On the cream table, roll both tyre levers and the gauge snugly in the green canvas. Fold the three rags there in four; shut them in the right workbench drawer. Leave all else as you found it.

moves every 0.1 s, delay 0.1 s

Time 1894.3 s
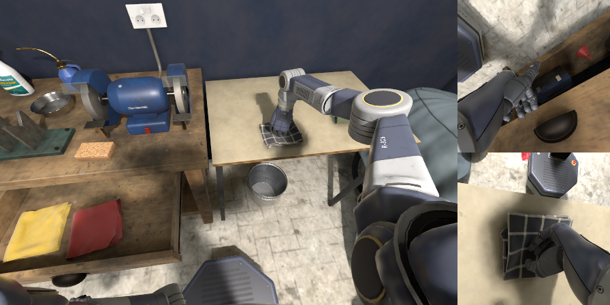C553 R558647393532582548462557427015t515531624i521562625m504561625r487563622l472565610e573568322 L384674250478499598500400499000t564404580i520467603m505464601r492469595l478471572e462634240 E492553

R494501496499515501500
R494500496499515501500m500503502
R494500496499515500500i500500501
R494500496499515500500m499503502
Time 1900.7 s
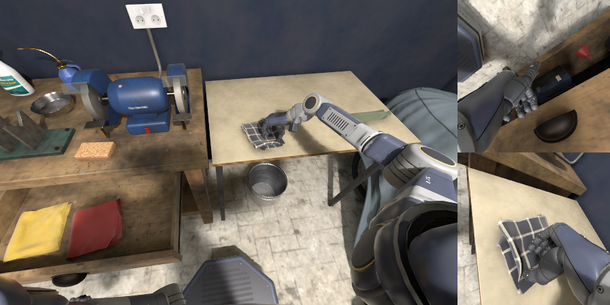C553 R541649381496600499422497562038t511511624i521563626m503565626r487563622l472565610e599586300 L384674250478499598500400499000t564404580i520467603m505464601r492469595l478471572e462634240 E492553

R492503495500516500500
R492503495500516500500
R492503495500516500500
R492503495500516499500
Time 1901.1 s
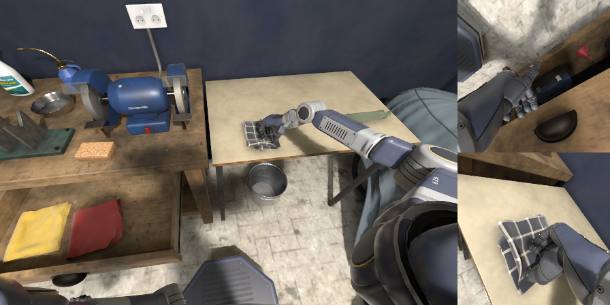C553 R537649380496600500439497579038t511511624i521563626m503565626r487563622l472565610e601583299 L384674250478499598500400499000t564404580i520467603m505464601r492469595l478471572e462634240 E492553

R492503495500516499500
R491502496500516500500
R491502496500516500500
R492503496500516500500
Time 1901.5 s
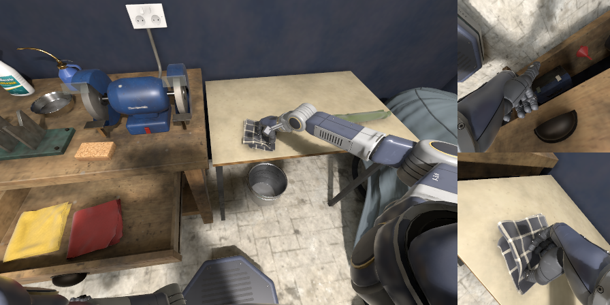C553 R534649379496600501463498593038t511511624i521563626m503565626r487563622l472565610e601582300 L384674250478499598500400499000t564404580i520467603m505464601r492469595l478471572e462634240 E492553

R492503496500516500500
R492503497500517500500
R491502497500517500500
R491502497500516499500
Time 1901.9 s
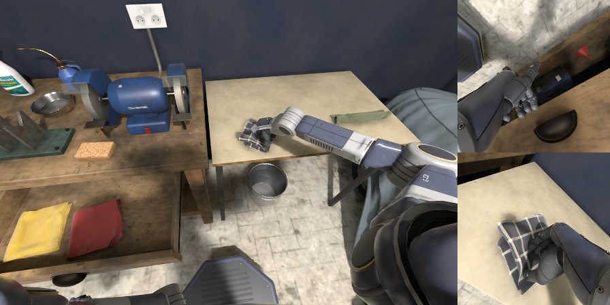C553 R530649378496600502487498599038t511511624i521564626m503566626r487563622l472565610e597586301 L384674250478499597500400499000t564404580i520467603m505464601r492469595l478471572e462634240 E492553

R492503497500516499500
R492503497500516500500
R492502498500516500500
R492502498500516500500
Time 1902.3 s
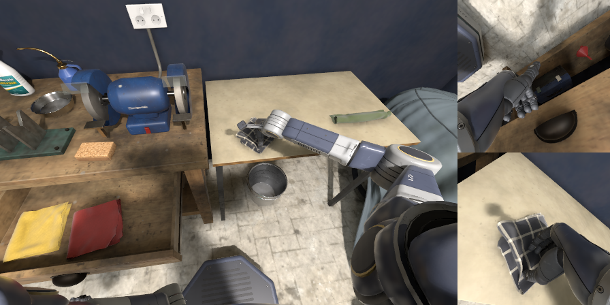C553 R527649378497600503511498599038t511512624i521564626m503566626r487563622l472565610e591591305 L384674250478499597500400499000t564404580i520467603m505464601r492469595l478471572e462634240 E492553

R492503498500516500500
R492503498500516499500
R492503498500516499500
R493502498500516500500
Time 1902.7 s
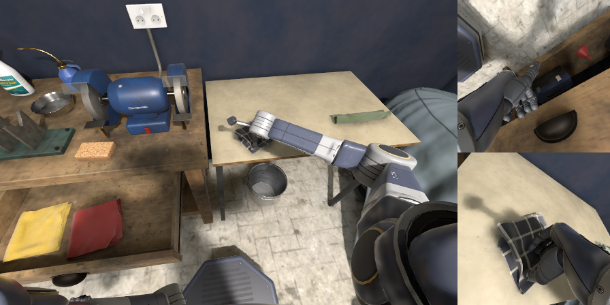C553 R524649378498600503535498594038t511512624i521564626m503566626r487563622l472565610e584594309 L384674250478499597500400499000t564404580i520467603m505464601r492469595l478471572e462634240 E492553

R493502498500516500500
R493502499500517500500
R493502499500517500500
R493502499500516499500
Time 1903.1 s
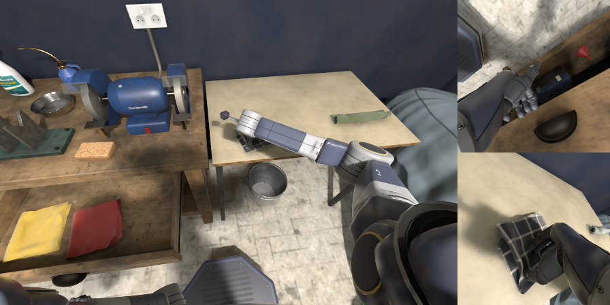C553 R522649378498600504555498584038t511512624i521564626m503566626r487563622l472565610e575596312 L384674250478499597500400499000t564404580i520467603m505464601r492469595l478471572e462634240 E492553

R494502499500516499500
R495503499500514500500
hold
hold
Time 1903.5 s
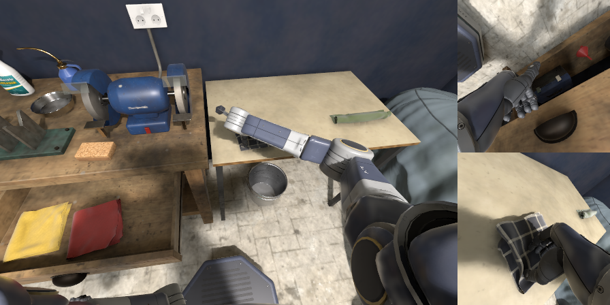C553 R520649378499600504569497572038t511512624i521564626m503567626r487563622l472565610e568596315 L385675250478499597500400499000t564404580i520467603m505464601r492469595l478471572e462634240 E492553

hold
R500502496
R500502491
R502502486
R503502484499501500500
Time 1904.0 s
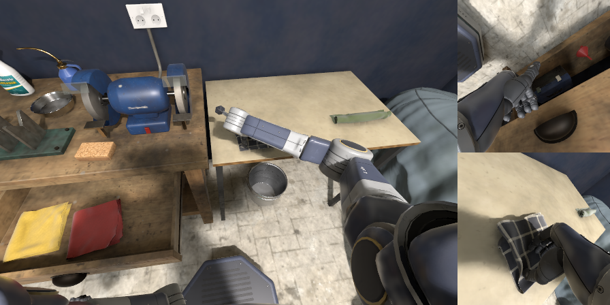C553 R520649375499600504569497572038t512512624i521564626m503567626r487563622l472565610e570597313 L385675250478499598500400499000t564404580i520467603m505464601r492469595l478471572e462634240 E492553

R503502485
R503502485
R503502485
R503502485
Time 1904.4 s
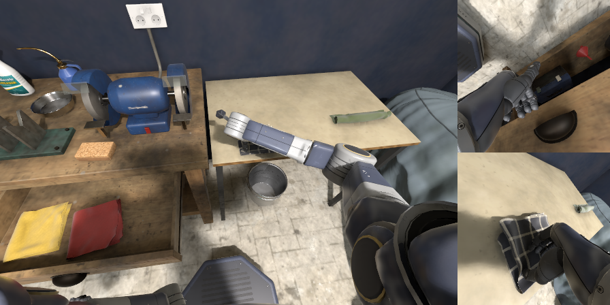C553 R521649370499600504570498571038t513512624i521564626m503567626r487563622l472565610e572600311 L385675250478499598500400499000t564404580i520467603m505464601r492469595l478471572e462634240 E492553

R503502485498500501500
R503502488496500503500
R503501491494500505500
R504501492492500506500
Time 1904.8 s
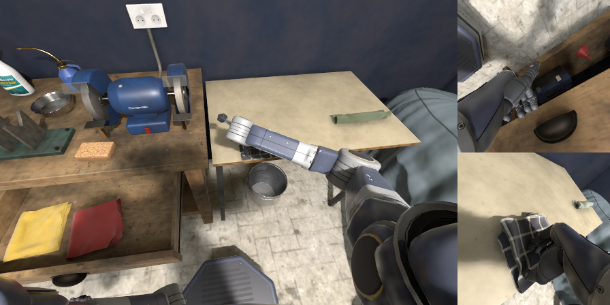C553 R522648364495600500570504571039t512511624i521564626m503567626r487563622l472565610e575601309 L385675250478499598500400499000t564404580i520467603m505464601r492469595l478471572e462634240 E492553

R503502491493499506500
R502502491
R502502490
R502503490
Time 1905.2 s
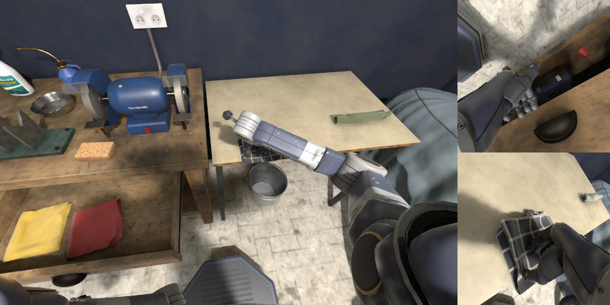C553 R522648361489599494569512571039t512511624i521564626m503566626r487563622l472565610e577603307 L384675250478499598500400499000t564404580i520467603m505464601r492469595l478471572e462634240 E492553

R502503491
R502502491
R501502491
hold
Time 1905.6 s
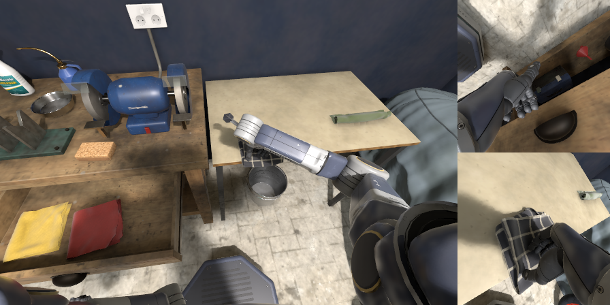C553 R523648358489599494569511571039t512511624i521564626m504566626r487563622l472565610e578604305 L385675250478499598500400499000t564404580i520467603m505464601r492469595l478471572e462634240 E492553

hold
hold
hold
hold
R501497499501499499500
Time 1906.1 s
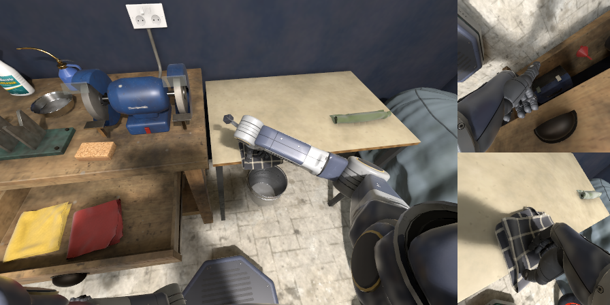C553 R523648358490599494569511571039t512511624i521564626m503566626r487563622l472565610e578604305 L384675250478499598500400499000t564404580i520467603m505464601r492469595l478471572e462634240 E492553

R501495498501498499500
R501493498501497498500
R501492498502498498500
hold
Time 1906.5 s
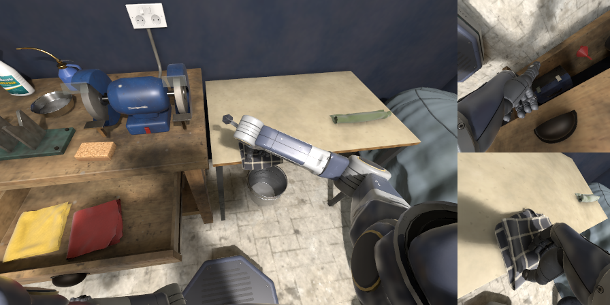C553 R523645357492600496567508573040t512511624i521564626m503567627r487563622l472565610e578603306 L384674250478499598500400499000t564404580i520467603m505464601r492469595l478471572e462634240 E492553

R501498500
R501499500500499500500
hold
hold
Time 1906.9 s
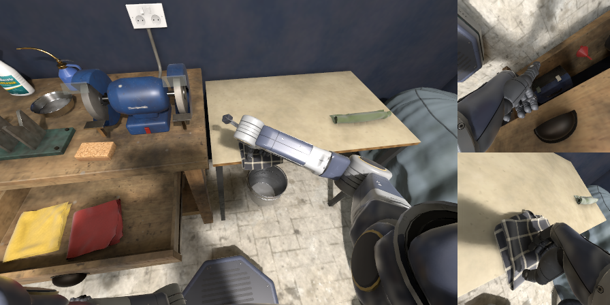C553 R523645357492600496567508574040t512511624i521564626m503567627r487563622l472565610e579603306 L384674250478499598500400499000t564404580i520467603m505464601r492469595l478471572e462634240 E492553

R503498494504495497500t503508500i500510499m501507498r500510500l501510500
R506497490508489495500t503500500i500519500m501514499r500517500l501518500
R507497487509486495500t502492500i500523500m501517499r500524500l500521500
R507497487509486495500m500516500l500514499e521496488
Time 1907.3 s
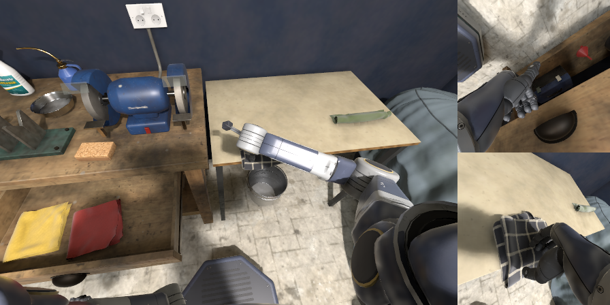C553 R526644354499600507554495584059t515509625i521585626m504582626r487583622l472586610e584603302 L384674250478499598500400499000t564404580i520467603m505464601r492469595l478471572e462634240 E492553

R507498488509487495500r500510499e521493489
R508497488510487495500l500504499e521492488
R508497488509486495500e522491487
R507498488509487495500e520490488
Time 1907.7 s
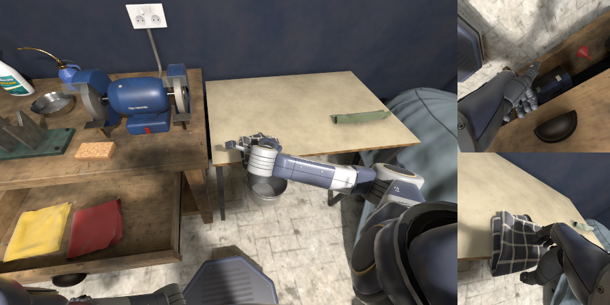C553 R529643350503598519537481591070t515504625i521589626m504589626r487589621l473589609e593599297 L384675250478499598500400499000t564404580i520467603m505464601r492469595l478471572e462634240 E492553

R505502491510489496500
R503507495510490497500
R502509497510491498500
R502509497511492498500
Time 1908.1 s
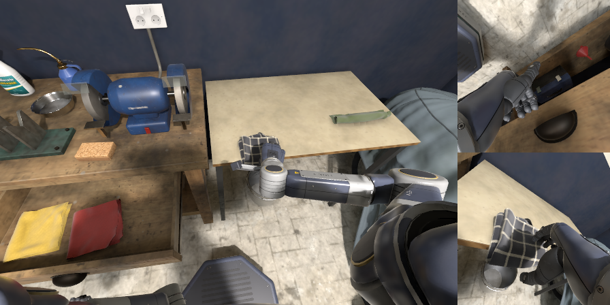C553 R531646348504593537520463591070t515504625i521589626m504590626r487589621l473590609e599596292 L384675250478499598500400499000t564404580i520467603m505464601r492469595l478471572e462634240 E492553

R503509497511492498500
R503509497511491498500
R503508497511491498500
R502508496511491498500
